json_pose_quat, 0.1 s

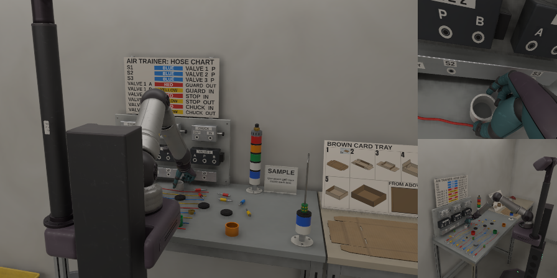R 751 86 29, 14 40 -91, 94 -34 0, 36, tips 15 12 124, 15 83 126, 6 44 74, -10 40 66, -22 39 59. Base. Camera -801 -381 641, 95 20 -24, 21 -98 1
{"arm": {"position": [0.751, 0.086, 0.029], "rotation": [0.125, -0.798, -0.563, -0.177], "gripper": 0.036, "thumb": [0.015, 0.012, 0.124], "index": [0.015, 0.083, 0.126], "middle": [0.006, 0.044, 0.074], "ring": [-0.010, 0.040, 0.066], "little": [-0.022, 0.039, 0.059]}, "base": [0.000, 0.000, 0.000]}

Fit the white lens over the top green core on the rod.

{"arm": {"position": [0.751, 0.085, 0.025], "rotation": [0.124, -0.798, -0.563, -0.178], "gripper": 0.032, "thumb": [0.015, 0.014, 0.124], "index": [0.015, 0.079, 0.126], "little": [-0.021, 0.039, 0.059]}}
